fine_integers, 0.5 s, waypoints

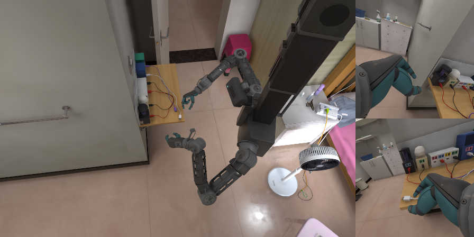R 479 -93 859, -4 74 -67, 100 5 0, 16, tips 15 25 124, 15 68 126, 6 44 74, -10 40 66. L 511 224 1009, 41 -65 -64, -84 -54 1, 14, tips 16 -26 125, 15 -68 125, 6 -44 74, -10 -40 66. Base. Camera 329 854 2357, 11 -49 -87, -97 -25 1
47932,-9264,85860,-16779,-17677,-7381,1639,1523,2463,12434,1530,6848,12563,635,4356,7426,-979,4007,6572,51125,22422,100881,22165,-12019,10292,1436,1551,-2624,12452,1540,-6757,12494,648,-4362,7409,-1002,-4030,6588,0,0,0

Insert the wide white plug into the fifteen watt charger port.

48784,-7838,85903,-17460,-17161,-7679,1640,1537,2507,12432,1465,6776,12553,620,4355,7405,-981,4041,6569,51099,22439,100880,22159,-12021,10288,1426,1554,-2646,12452,1525,-6736,12488,644,-4373,7430,-1002,-4028,6569,12,-19,0
